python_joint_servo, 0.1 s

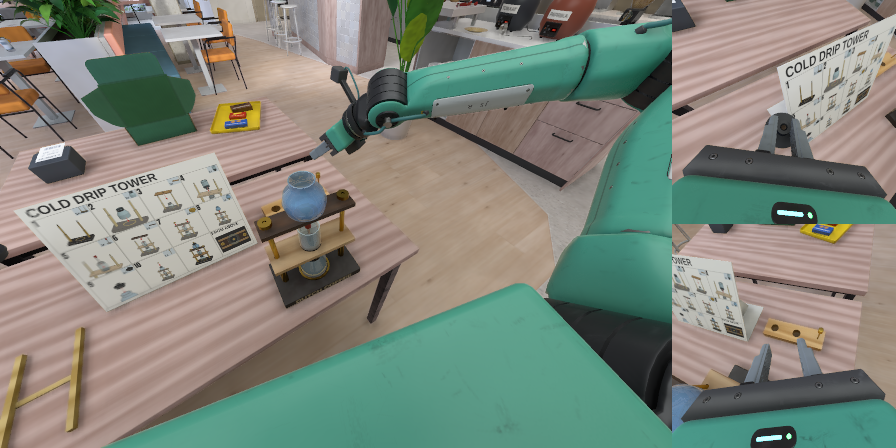R joints 126 51 -123 120 -100 36 37, 605 -152 1057, 56 45 -70, 63 -78 1, 38. L joints 91 94 -88 105 -72 50 -24, 561 534 1011, 63 -34 -70, -48 -88 -1, 19. Torso joints 575. Base. Camera 126 -23 1361, 61 -21 -77, -33 -94 0
right.servo_j([2.206, 0.890, -2.148, 2.092, -1.738, 0.625, 0.654])
right.gripper.move(0.038)
left.servo_j([1.590, 1.646, -1.529, 1.827, -1.263, 0.874, -0.426])
left.gripper.move(0.019)
torso.move(0.575)
base.move(0.000, 0.000, 0.000)

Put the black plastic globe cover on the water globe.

right.servo_j([2.106, 0.841, -2.139, 2.044, -1.980, 0.665, 0.939])
left.servo_j([1.613, 1.641, -1.497, 1.942, -1.306, 0.904, -0.323])
left.gripper.move(0.000)
